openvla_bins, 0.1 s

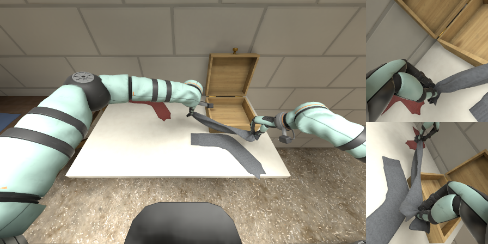R 307 46 532, 0 65 76, -53 -65 55, 0, tips 13 31 105, 18 42 105, 4 40 105. L 44 -54 621, 0 66 75, -5 75 -66, 0, tips 14 -30 105, 18 -42 106, 5 -40 105. Base. Head 0 45. Camera 1426, 0 -65 -76

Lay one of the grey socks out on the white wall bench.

143 131 131 128 128 128 0 128 128 128 128 128 128 128 128 128 144 130 131 128 128 128 0 128 128 128 128 128 128 128 128 128 128 128 128 128 128
